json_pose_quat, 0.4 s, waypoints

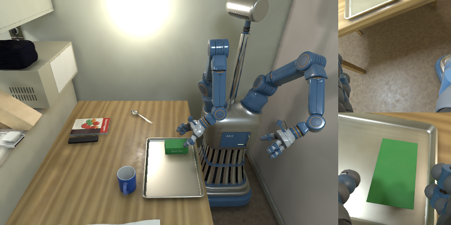R 374 -362 90, 12 -78 -62, -99 -16 0, 81, tips 0 -53 116, 15 52 117, -15 51 118. L 493 19 139, -2 -81 -58, -96 18 -22, 115, tips 0 72 116, 15 -71 117, -15 -71 117. Camera 1251 -489 833, -83 4 -56, 4 100 2
{"right": {"position": [0.374, -0.362, 0.090], "rotation": [0.284, 0.684, -0.584, 0.333], "gripper": 0.081, "thumb": [0.000, -0.053, 0.116], "index": [0.015, 0.052, 0.117], "middle": [-0.015, 0.051, 0.118]}, "left": {"position": [0.493, 0.019, 0.139], "rotation": [0.281, 0.527, -0.716, 0.361], "gripper": 0.115, "thumb": [0.000, 0.072, 0.116], "index": [0.015, -0.071, 0.117], "middle": [-0.015, -0.071, 0.117]}}

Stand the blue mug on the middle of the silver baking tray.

{"right": {"position": [0.374, -0.361, 0.099], "rotation": [0.285, 0.683, -0.584, 0.333], "gripper": 0.084, "thumb": [0.000, -0.054, 0.116], "middle": [-0.015, 0.052, 0.117]}, "left": {"position": [0.494, 0.019, 0.139]}}
